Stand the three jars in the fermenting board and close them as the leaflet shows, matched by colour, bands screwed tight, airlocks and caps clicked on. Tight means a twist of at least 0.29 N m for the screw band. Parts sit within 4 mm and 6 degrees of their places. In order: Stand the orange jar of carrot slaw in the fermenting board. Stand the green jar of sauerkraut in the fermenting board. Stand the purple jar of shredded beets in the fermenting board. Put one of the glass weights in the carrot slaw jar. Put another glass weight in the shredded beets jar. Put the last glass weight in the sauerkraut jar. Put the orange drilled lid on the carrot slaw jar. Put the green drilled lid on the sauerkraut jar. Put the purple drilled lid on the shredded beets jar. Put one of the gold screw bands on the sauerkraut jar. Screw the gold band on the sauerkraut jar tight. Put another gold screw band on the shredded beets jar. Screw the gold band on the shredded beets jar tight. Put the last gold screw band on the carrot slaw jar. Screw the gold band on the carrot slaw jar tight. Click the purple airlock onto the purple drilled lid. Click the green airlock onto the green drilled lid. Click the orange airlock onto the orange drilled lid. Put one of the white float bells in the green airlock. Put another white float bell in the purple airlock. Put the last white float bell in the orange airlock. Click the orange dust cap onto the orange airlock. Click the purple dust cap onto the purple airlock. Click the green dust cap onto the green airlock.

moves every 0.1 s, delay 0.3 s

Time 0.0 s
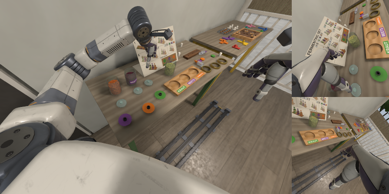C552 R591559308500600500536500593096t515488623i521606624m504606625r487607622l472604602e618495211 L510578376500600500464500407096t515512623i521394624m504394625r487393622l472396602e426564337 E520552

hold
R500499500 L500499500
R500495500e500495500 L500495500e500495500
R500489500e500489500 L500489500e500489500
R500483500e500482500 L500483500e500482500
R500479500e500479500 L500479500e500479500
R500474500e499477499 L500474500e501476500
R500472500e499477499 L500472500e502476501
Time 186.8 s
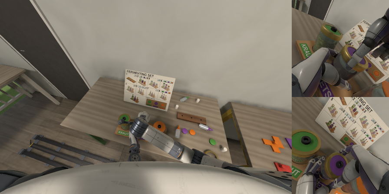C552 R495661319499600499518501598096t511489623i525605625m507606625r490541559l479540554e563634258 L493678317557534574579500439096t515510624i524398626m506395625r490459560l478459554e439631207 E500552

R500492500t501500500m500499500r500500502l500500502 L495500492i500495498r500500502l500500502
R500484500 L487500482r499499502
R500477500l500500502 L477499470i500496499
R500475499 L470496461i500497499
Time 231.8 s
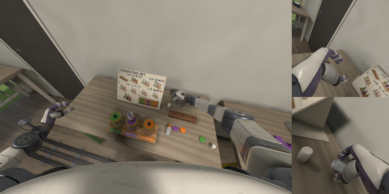C552 R575687391491594531454468583034t515522624i523571626m506571625r490540566l478539559e599600293 L387624330557534574579500439045t515483625i523423625m506424625r490460566l478461560e374584201 E500552

Rt503528491i498487495m499488494r500500497l501501498
Rt505539484i498481493m499483492l501501497
Rt504537486r500500497
Rt504538485i498480494m500482493r500500497l500500498
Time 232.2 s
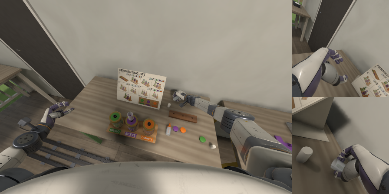C552 R575687391491594532454468583031t515523624i523568626m506569625r490540566l479539559e599601293 L387624330557534574579500439045t515483625i523423625m506424625r490460566l478461560e375584201 E500552

Rt504537485r500500497l500500498
Rr500500497l500500498
hold
R500495500t504536486r500501497l500501498
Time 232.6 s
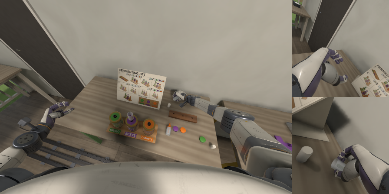C552 R575687391491594532454468583029t515524624i523568625m507568625r490540562l479540556e599601293 L387624330557534574579500439045t515483625i523423625m506424625r490460566l478461560e374584201 E500552

R500486500t504535486i498481494m498483493l500501498
R500472501t504534487i498482494l500501498
R500458500501500500500t503533488m499484494r499501498l500501498
R500448500t503532488i498483495
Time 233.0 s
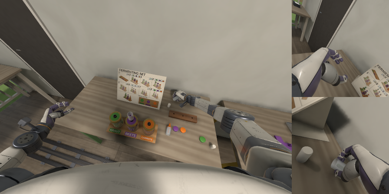C552 R575686391491594532454468583029t515524624i523568625m507568625r490541559l479540553e601599292 L387624329557534574579500439045t515483625i523423625m506424625r490460566l478461560e374584201 E500552

R500443499
R498441499499500501500t503531489r500502499
R494442497498500502500
R486446493496500504500
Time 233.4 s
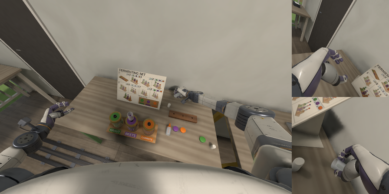C552 R574669392491594533454467583029t515524624i524568625m507568625r490542556l478542551e613584292 L387624330557534574579500439045t515483625i523423625m506424625r490460566l478461560e374584201 E500552

R476451489493499507500
R466460484491499510500
R458470481489499513500
R453481478488498514500
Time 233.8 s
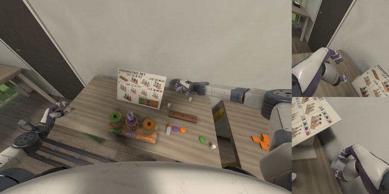C552 R569644389486595529456468584029t515524624i524568625m507568625r490543556l478542551e619562295 L387624330557534575579500439045t515483625i523423625m506424625r490460566l478461560e374584201 E500552

R451487478487498514500
R449492476487498515500
R448494476487498515500
R449496476487497515500
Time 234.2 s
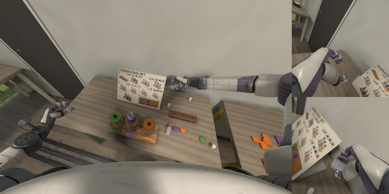C552 R551635380468594514460474588029t515524624i524568625m507568625r490543556l478542551e616550298 L387624330557534575579500439045t515483625i523423625m506424625r490460566l478461560e374584201 E500552

R449496477487497515500
R449497476487497515500
R448496476488497515500
R448497476488496515500
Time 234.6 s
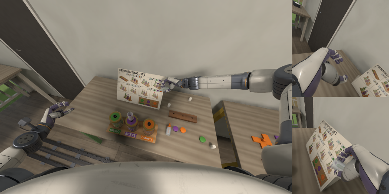C552 R532633371452587498462480590029t515524624i524568625m507568625r490543556l478542551e611550302 L387624330557534575579500439045t515483625i523423625m506424625r490460566l478461560e374584201 E500552

R448497476488496516500
R449497476488496515500e485526508
R449497476488497515500e484529507
R448497476488496515500e481530507
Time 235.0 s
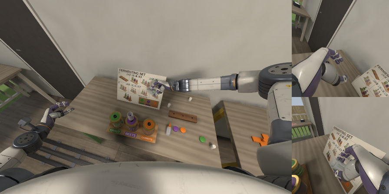C552 R508631360433572480460489591029t515524624i524568625m507569625r490543556l478542551e605556307 L387624330557534574579500439045t515483625i523423625m506424625r490460566l478461560e374584201 E500552

R449498476488496516500e479531506
R448498476488496516500
R448498475489496516500
R448499475489496516500t504531489m499485494
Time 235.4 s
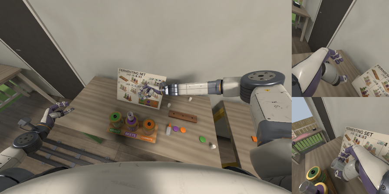C552 R487629350422552466457495590029t515524624i524568625m507569625r490543556l478542551e598567310 L387624330557534574579500439045t515483625i523423625m506424625r490460566l478461560e374584201 E500552

R448501475489496516500
R448505476489496515500
R449510476490495515500
R458517480492496513500
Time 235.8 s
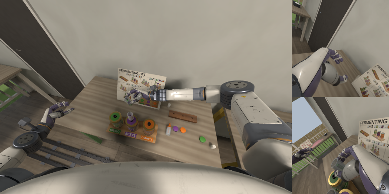C552 R466628340415528455453499588029t515524624i524568625m507569625r490543556l478542551e586582311 L387624330557534574579500439045t515483625i523423625m506424625r490460566l478461560e374584201 E500552

R474523488495498508500
R489521495
R498512498499500501500
hold
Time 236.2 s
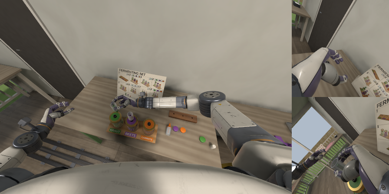C552 R451632333415509448448500585029t515524624i524568625m507569625r490543556l478542551e570595309 L387624330557534575579500439045t515483625i523423625m506424625r490460566l478461560e375584201 E500552

hold
hold
R497501501500500499500
R496502501500500498500
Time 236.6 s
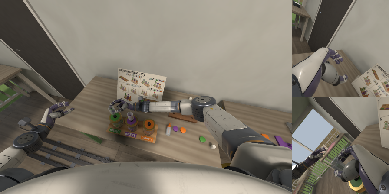C552 R449636332415507448448500585029t515524624i524568625m507569625r490543556l478542551e568597308 L387624330557534574579500439045t515483625i523423625m506424625r490460566l478461560e374584201 E500552

R497504500
R499506500
R500508500
R500507500
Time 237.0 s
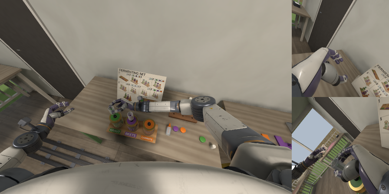C552 R448636332415508448448501585029t515524624i524568625m507569625r490543556l478542551e567596308 L387624330557534574579500439045t515483625i523423625m506424625r490460566l478461560e375584201 E500552

R500506500
R500506500
hold
hold
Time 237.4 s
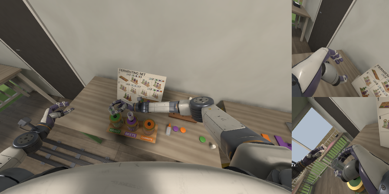C552 R448639332415508448448501585029t515524624i524568625m507568625r490543556l478542551e566598308 L387624330557534575579500439045t515483625i523423625m506424625r490460566l478461560e374584201 E500552

hold
R500504500
R500509500
R500511500
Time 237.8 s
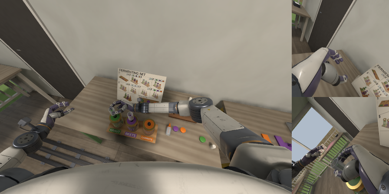C552 R448640332415508448448501585029t515524624i524568625m507568625r490543556l478542551e565598307 L387624330557534574579500439045t515483625i523423625m506424625r490460566l478461560e374584201 E500552

R500510500
R500512500
R500514500
R501513500t501532488
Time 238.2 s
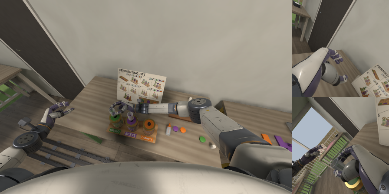C552 R448643332415507448448501585029t516524624i524568625m507568625r490543556l478542551e564600307 L387624330557534575579500439045t515483625i523423625m506424625r490460566l478461560e374584201 E500552

R501511500
R501505500t499533487i497481494m498484493
R501500500
R501497500
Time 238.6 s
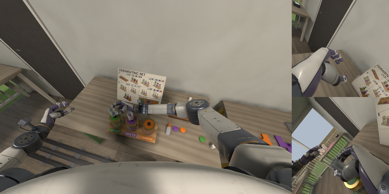C552 R447644333415507448447500585029t520524624i525569626m507568625r490543556l478542551e562601307 L387624330557534575579500439045t515483625i523423625m506424625r490460566l478461560e374584202 E500552

R500495500t501534487m499483493
R500496501
hold
hold
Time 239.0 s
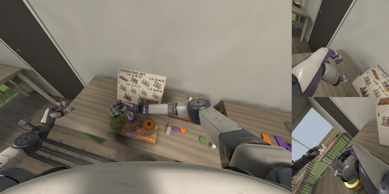C552 R448643332415508448448501585029t517524624i524568626m506568625r490543556l478542551e565599307 L387624330557534574579500439045t515483625i523423625m506424625r490460566l478461560e374584201 E500552

Rt505534487
hold
Rt503518496i499491498m500492498
R500500500t499500500i500499500m500499500
R500501499t500498500i500502500m500502500
R500501499t500497500i500504500m500504500
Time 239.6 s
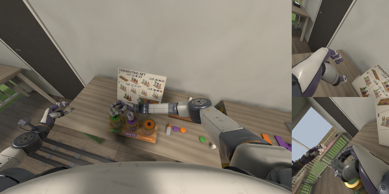C552 R448643332415508448448501585031t516523624i524568626m506569625r490543556l478542551e565599307 L387624329557534574579500439045t515483625i523423625m506424625r490460566l478461560e374584201 E500552

Rt500492500i500511500m500511500r500499502l500499501
Rt500491500i500511500m500510500r500496504l501497503
Rt500494500i500507500m500506500r500499505l501498505
Rt500499500r500499503
Rr500501505l500500502
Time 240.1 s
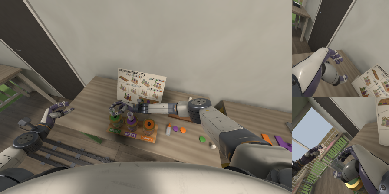C552 R448643332415508448448501585048t515515625i524578626m506578625r490542558l478540552e564599307 L387624330557534574579500439045t515483625i523423625m506424625r490460566l478461560e374584201 E500552

R500494500i500499500l500500502
R500482500
R503466500500500499500r500500502l500500502
R509454499501500496500l500500502
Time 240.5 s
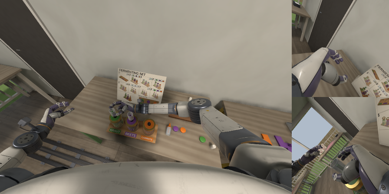C552 R448642332415508448448501585051t515514624i524580626m506579625r490541563l478539556e565599307 L387624330557534574579500439045t515483625i523423625m506424625r490460566l478461560e374584201 E500552

R519453497504498492500r500499501
R532462494508496488500r500499501l501500502
R541478491510495485500
R544492491511495484500
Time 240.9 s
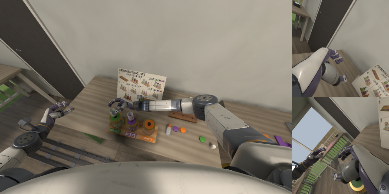C552 R451627332416513448447502585050t515514624i524579626m506579625r490541565l478539559e575589311 L387624329557534574579500439045t515483625i523423625m506424625r490460566l478461560e375584201 E500552

R543504491512495484500
R543511491513495484500
R543514491514494485500
R543515491515494486500
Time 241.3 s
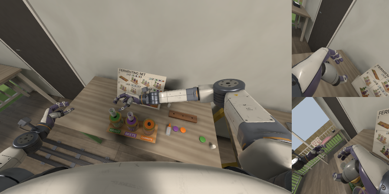C552 R468623328424538447443502582050t515514624i524579626m506579625r490540566l479539560e588570313 L387624330557534574579500439045t515483625i523423625m506424625r490460566l478461560e374584201 E500552

R542515490516494487500
R542515490516494487500
R541514490516493488500
R541514490517493489500
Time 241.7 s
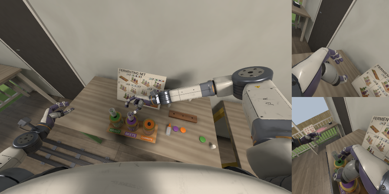C552 R483628325436559451438498579050t515514624i524579626m506579625r490540566l479539560e598559311 L387624330557534574579500439045t515483625i523423625m506424625r490460566l478461560e375584201 E500552

R541515490518493490500
R541515489518493491500
R541515489518493492500
R540514489517493493500
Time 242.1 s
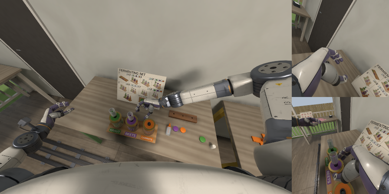C552 R502635321452580464430490571050t515514624i524579626m506579625r490540566l479539560e607553305 L387624329557534574579500439045t515483625i523423625m506424625r490460566l478461560e375584201 E500552

R540515489518492494500
R539515490518492495500
R540518490518492495500
R540520489518492496500
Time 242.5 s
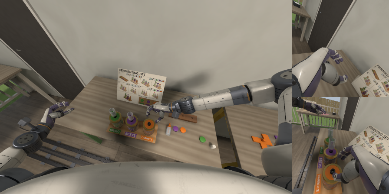C552 R518642317464591482422481560050t515514624i524579626m506579625r490540566l479539560e619554295 L387624329557534574579500439045t515483625i523423625m506424625r490460566l478461560e374584201 E500552

R538524490518492497500
R535529490517492498500
R532535492515493498500
R525542493512494498500
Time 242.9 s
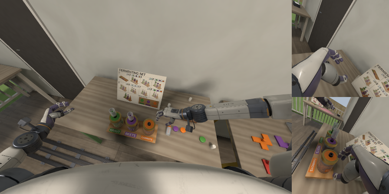C552 R532648314469595499416473547050t515514624i524579626m506579625r490540566l479539560e630561279 L387624329557534574579500439045t515483625i523423625m506424625r490460566l478461560e375584201 E500552

R518546496509496499500e500539474
R510543497
R504535499502499500500
R500520500
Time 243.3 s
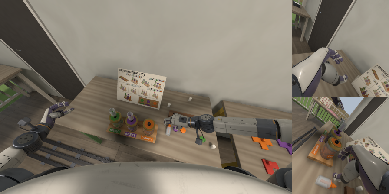C552 R544665311472595516411468532050t515514624i524579626m506579625r490540566l479539560e634576265 L387624330557534574579500439045t515483625i523423625m506424625r490460566l478461560e374584201 E500552

R500509500
hold
hold
hold
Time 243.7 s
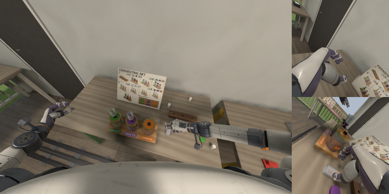C552 R546674311471594517411467531050t515514624i524579626m506579625r490540566l479539560e632583263 L387624329557534574579500439045t515483625i523423625m506424625r490460566l478461560e374584201 E500552

R499507500
R498515500
R498523499
R499525499
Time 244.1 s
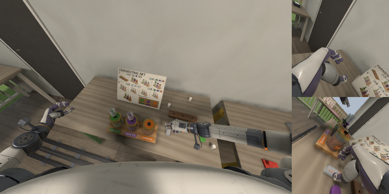C552 R546676311472594517411467531050t515514624i524579626m506579625r490540566l479539560e632584263 L387624330557534574579500439045t515483625i523423625m506424625r490460566l478461560e374584201 E500552

R500522500
R500516500
R500509500
hold
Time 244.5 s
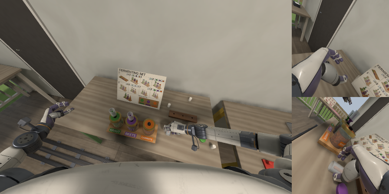C552 R545685311471594517411467531050t515514624i524579626m506579625r490540566l479539560e628591262 L387624330557534574579500439045t515483625i523423625m506424625r490460566l478461560e374584201 E500552

hold
Rt500506500i500494500m500494500
Rt500512500i500488500m500488500
Rt500512500i500487500m500488500
Rt500510500i500493500m500495500
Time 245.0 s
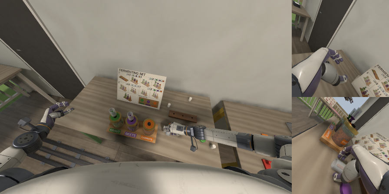C552 R545687311472594517411468531048t515515624i524578626m506578625r490540566l479539560e628592262 L387624330557534574579500439045t515483625i523423625m506424625r490460566l478461560e374584201 E500552

Rt500505499i499496499m500497499
Rt502521494i498489497m499491496r500500498l500500498
Rt503534487i497482494m499484493r500500497l500500497
Rt504538484i497480493m499482492
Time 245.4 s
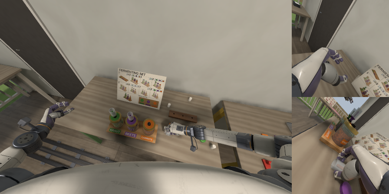C552 R545687311472594517411467531032t515522625i524569626m506570626r490540566l479539560e628592262 L387624330557534574579500439045t515483625i523423625m506424625r490460566l478461560e374584201 E500552

Rt504538484i497478492m499480492r500500497l501500497
Rr500500497
Rl501501498
Ri498479493m500482493r500500497l500500498
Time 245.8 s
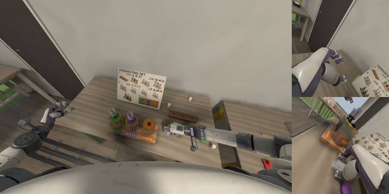C552 R545687311472594517411467531029t515525624i523569626m506569625r490540563l479539557e628592262 L387624330557534574579500439045t515483625i523423625m506424625r490460566l478461560e374584201 E500552

R500498500t503535486i499480494m501483494l500500498
R499491501498501500500t503533487i499481494m501484494r500501497l500500498
R497482502496502501500t503531489i499482495m500485494l500501498
R492473504491504502500t503529490i498484495m499485494
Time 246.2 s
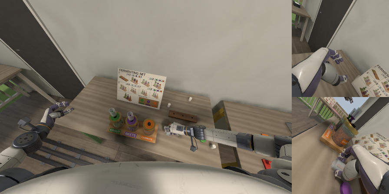C552 R545686311471594517411467531029t515524624i523568626m506568625r491540559l479539554e628592262 L387624330557534574579500439045t515483625i523423625m506424625r490460566l478461560e374584201 E500552

R488469504486506503500t503527491i498485496m499486495r499501498l500501499
R486468505482507503500t503526492i497486496m499487495l500501499
R486471505480507504500t502525492r499501499
R486473505480507505500r500502499l500501499
